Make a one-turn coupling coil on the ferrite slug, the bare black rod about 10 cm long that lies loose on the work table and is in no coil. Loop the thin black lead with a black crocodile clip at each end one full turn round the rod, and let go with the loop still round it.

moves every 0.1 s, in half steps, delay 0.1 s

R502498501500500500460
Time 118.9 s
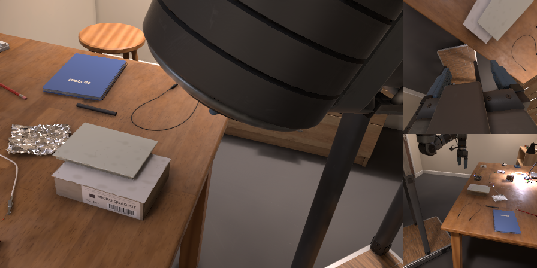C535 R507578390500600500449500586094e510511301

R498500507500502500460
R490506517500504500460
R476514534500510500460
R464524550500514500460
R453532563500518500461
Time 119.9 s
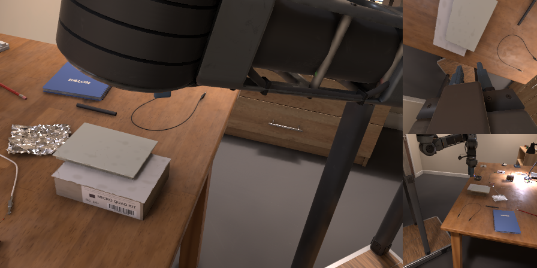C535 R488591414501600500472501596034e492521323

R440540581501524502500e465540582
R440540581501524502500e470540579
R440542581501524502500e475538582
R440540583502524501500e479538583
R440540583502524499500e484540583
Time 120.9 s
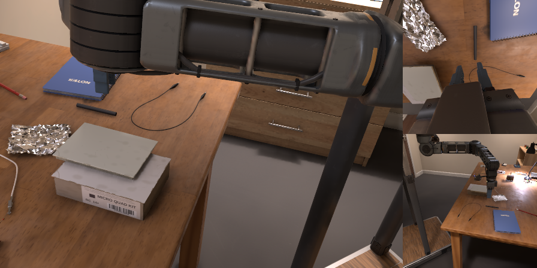C535 R455618456501600499517501599034e480545371

R482558526502516501500
R491544511501512502500
R499522502
R502506499
hold
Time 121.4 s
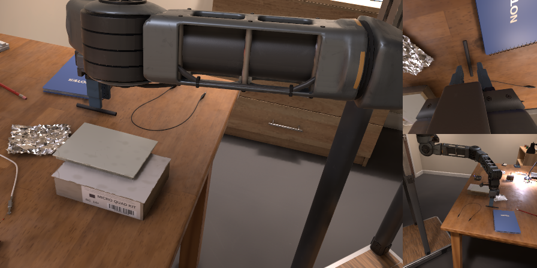C535 R453628459500600500525500597034e481552376

hold
hold
hold
R502494499
R501492498
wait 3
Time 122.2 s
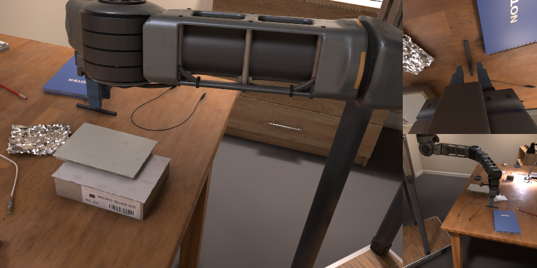C535 R452627459500600500525500597034e480551376

R502498501
R502502501500502500500
R502506499
R502508499500502500500
R502508499
R504508499e501500502
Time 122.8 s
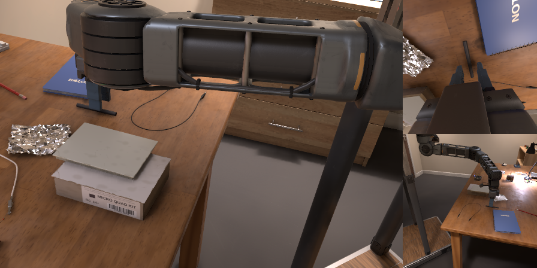C535 R453629459500600500527500596034e481552376

R504508499
R502508499
R502510501
R502508501
R502508501
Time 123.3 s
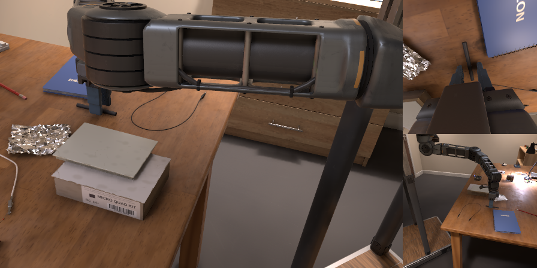C535 R453632459500600500527500596034e481553376

R502506499
R502506499
R502508499
R502508499
R502496499
hold
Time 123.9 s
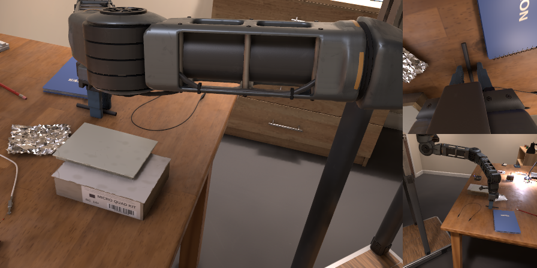C535 R453634459500600500527500596034e481555377

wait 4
R502496499500502500500
R502494499500502500466
hold
hold
hold
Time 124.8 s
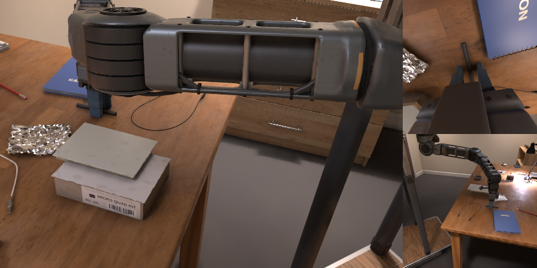C535 R453634459500600500527500596027e481555377

hold
hold
hold
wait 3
R504486499501498502500
R508472498501492502500
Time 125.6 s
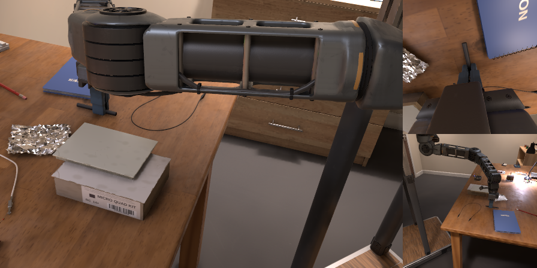C535 R453634459500600500527500596008e481555377

R524458495500478500500
R543456492500464500500
R565468486500454500500e496474470
R579482484502452499500
R583496483501452498500
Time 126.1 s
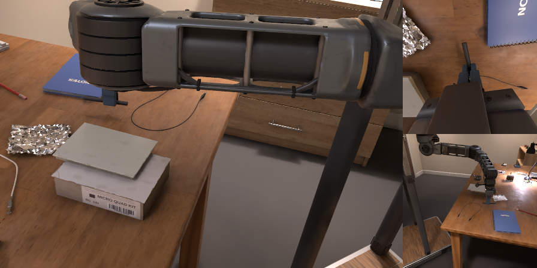C535 R461626458499600500504500600008e480550372

R583508485499450498500
R567520487499454498500e500512485
R549530490500460500500e500512494
R526528495500474500500
R512522499500486500500
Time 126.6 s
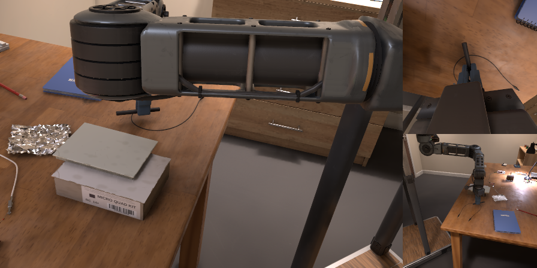C535 R479630454500600500464500593008e480551367

hold
R502502499
hold
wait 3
R502498501
hold
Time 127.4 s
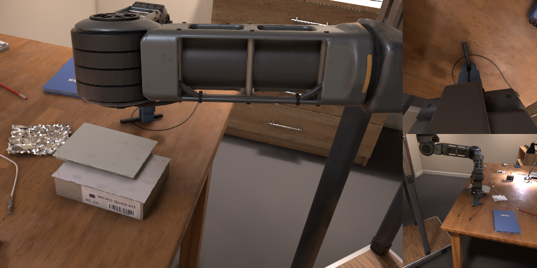C535 R480634454500600500458500591008e480554367

hold
hold
R502496501500500500516
hold
hold
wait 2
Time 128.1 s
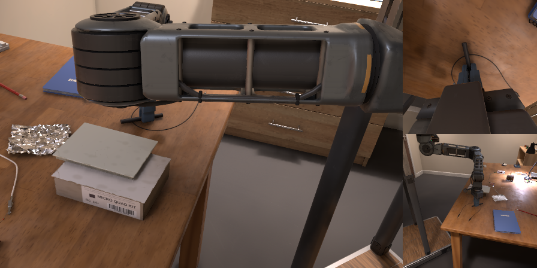C535 R480634454500600500458500591012e480554367

hold
hold
hold
R502490499500500500513
R502480501
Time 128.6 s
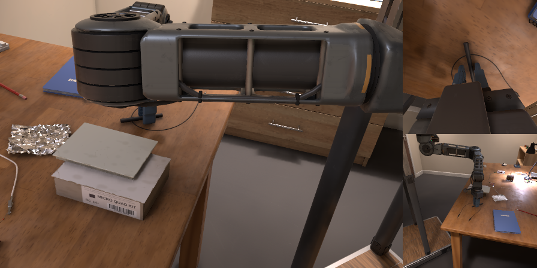C535 R480633454500600500458500591033e480553367

R505466511500494500500
R512454528500482500500
R518454551500474500500
R527464574500470500500e506486567
R533480588500470500500e512492586
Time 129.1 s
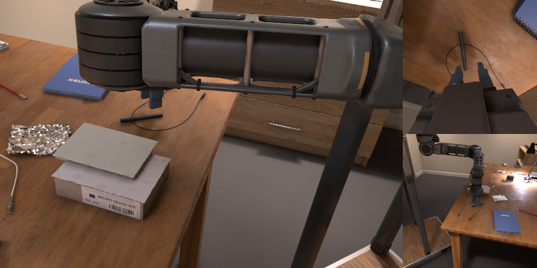C535 R483625462500600500447500585037e480551372

R535488594501472502500e517500591
R534498592501472502500e521506592
R534500592500472500500e527506588
R532506585500472500500e529512581
R527512575501472502500e530512577
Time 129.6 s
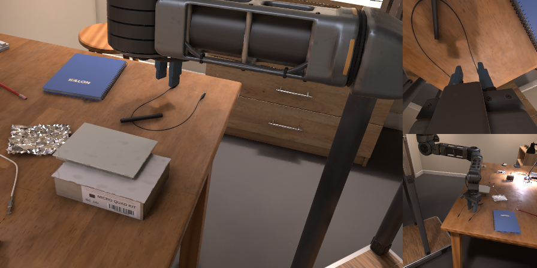C535 R491624488500600500425500566037e486551400

R521522554501474502500
R514520534502480499500
R506514515502488499500
hold
R502498499
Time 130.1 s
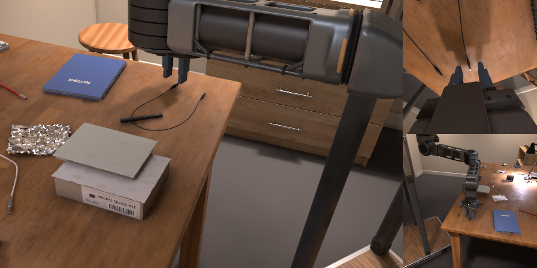C535 R494629496500600500416500554037e490554408

hold
hold
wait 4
R500506494500498500490
R499518490500496500463
R500524492
